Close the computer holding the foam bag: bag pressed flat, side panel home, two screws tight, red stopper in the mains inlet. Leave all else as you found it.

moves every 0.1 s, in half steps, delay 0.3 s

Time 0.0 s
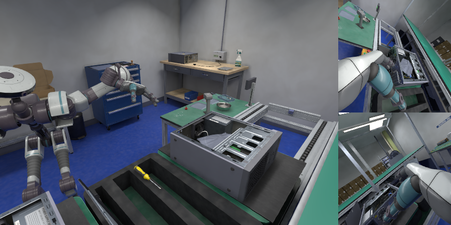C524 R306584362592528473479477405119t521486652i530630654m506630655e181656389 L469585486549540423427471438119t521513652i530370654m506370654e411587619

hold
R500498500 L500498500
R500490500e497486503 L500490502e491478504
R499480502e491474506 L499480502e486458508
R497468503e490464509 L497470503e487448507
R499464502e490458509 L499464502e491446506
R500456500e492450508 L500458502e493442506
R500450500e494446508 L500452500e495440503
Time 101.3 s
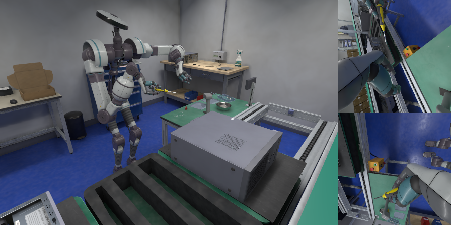C524 R480607599594525523476597491008t523538653i525575655m509556579e375659596 L542599640575565494533470590024t521473653i522411655m509446593e520552778

B500514500
B501515500
B501517500
B500519500
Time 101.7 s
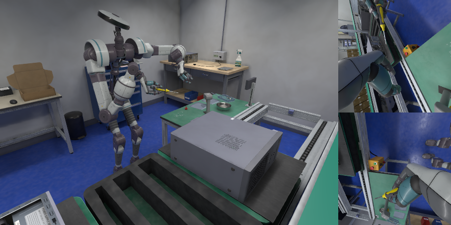C524 R483607603594525523476597491008t523538653i525575655m509556579e379659599 L546599644575565494533470590024t521473653i522411655m509446593e524552781

B500522500
B500524500
B501525500
B501526500
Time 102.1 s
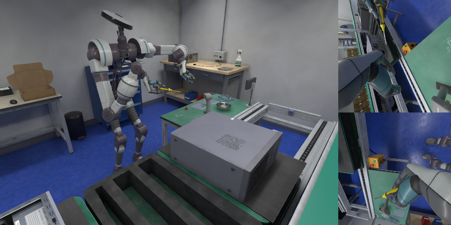C524 R488607608594525523476597491008t523538653i525575655m509556579e385659605 L551599649575565494533470590024t521473653i522411655m509446593e530552787

B501528500
B500530499
B500532499
B500533500
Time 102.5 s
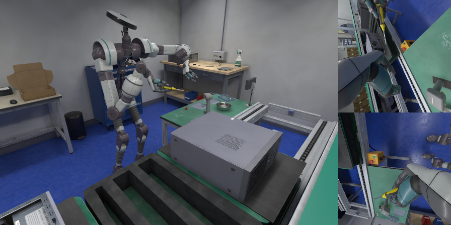C524 R496607615594525523476597491008t523538653i525575655m509556579e393659612 L559599656575565494533470590024t521473653i522411655m509446593e538552795

B501534501
B501535500
B501536500
B500537500
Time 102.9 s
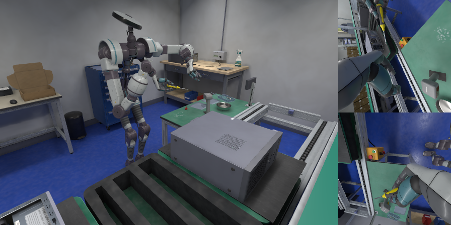C524 R505607625594525523476597491008t523538653i525575655m509556579e402659622 L568599666575565494533470590024t521473653i522411655m509446593e547552804

B500538500
B501540499
B501540499
B501541500
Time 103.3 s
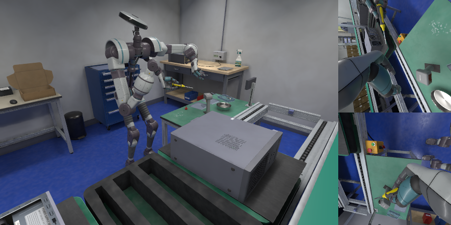C524 R517607636594525523476597491008t523538653i525575655m509556579e413659633 L579599677575565494533470590024t521473653i522411655m509446593e558552815

B501541500
B501541500
B500541500
B500542500
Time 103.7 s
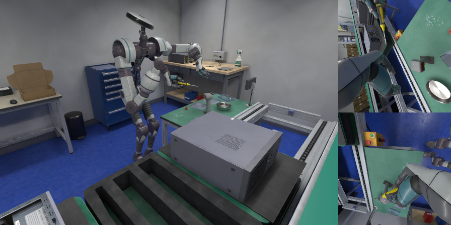C524 R529607647594525523476597491008t523538653i525575655m509556579e426659645 L592599688575565494533470590024t521473653i522411655m509446593e571552827

B501542500
B501542500
B501542500
B501542500
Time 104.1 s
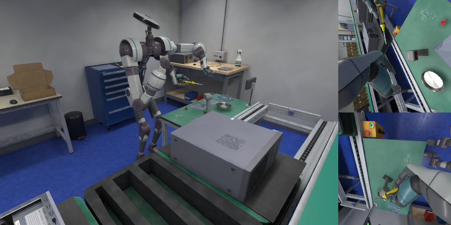C524 R541607660594525523476597491008t523538653i525575655m509556579e438659657 L604599701575565494533470590024t521473653i522411655m509446593e584552839

B501541500
B500540500
B500540499
B501540499
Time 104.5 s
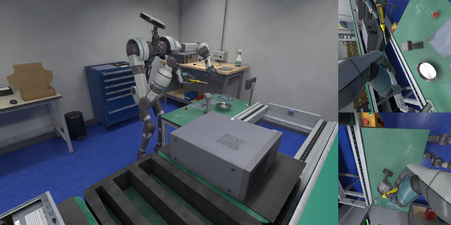C524 R554607672594525523476597491008t523538653i525575655m509556579e451659670 L617599713575565494533470590024t521473653i522411655m509446593e596552852

B501539500
B501537500
B501536500
B500536500
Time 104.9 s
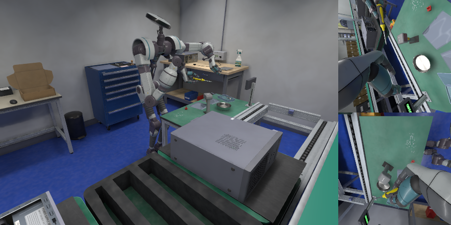C524 R567607685594525523476597491008t523538653i525575655m509556579e463659681 L630599726575565494533470589024t521473653i522411655m509446593e608552863

B500535500
B500533500
B501531500
B501530500
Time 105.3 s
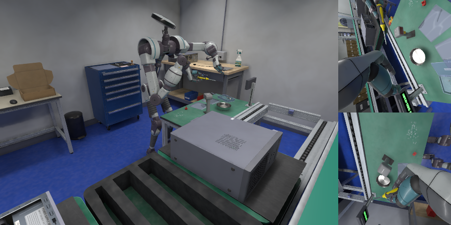C524 R577607694594525523476597491008t523538653i525575655m509556579e474659692 L640599735575565494533470589024t521473653i522411655m509446593e619552874

B501529500
B500527500
B500525500
B500523500
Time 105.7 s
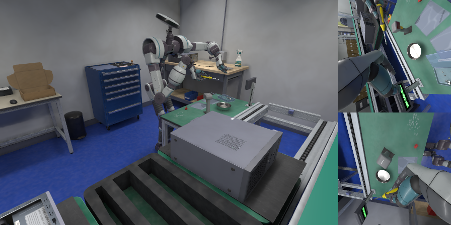C524 R586607704594525523476597491008t523538653i525575655m509556579e483659701 L649599745575565494533470589024t521473653i522411655m509446593e628552883

B501522500
B501520500
B500518500
B500516500
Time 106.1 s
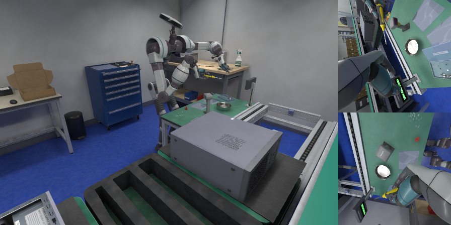C524 R594607711594525523476597491008t523538653i525575655m509556579e490659708 L657599752575565493533470589024t521473653i522411655m509446593e636552890

B500514500
B500512500
B500510500
B500507499
